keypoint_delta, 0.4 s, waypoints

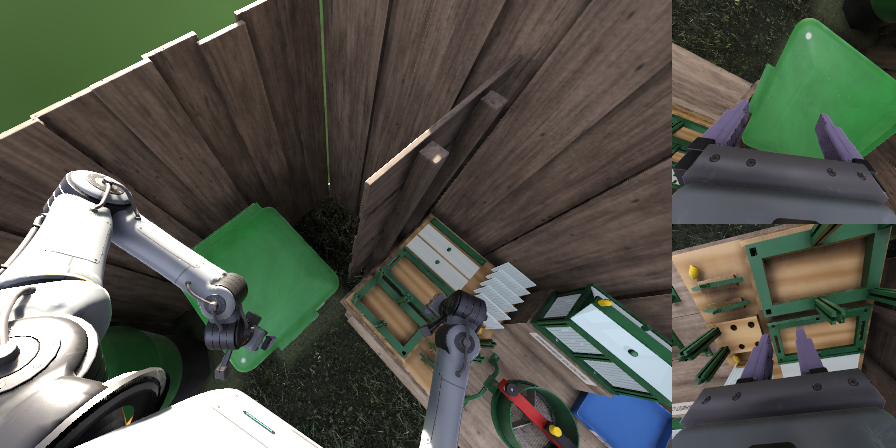R 301 836 57, 0 100 0, -68 0 73, 34. L -226 784 8, 0 100 0, -88 0 48, 94. Base. Camera 1019, 0 92 40, 100 0 0

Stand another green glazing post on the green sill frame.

R622506392500499501501499501 L500500500 B500500500
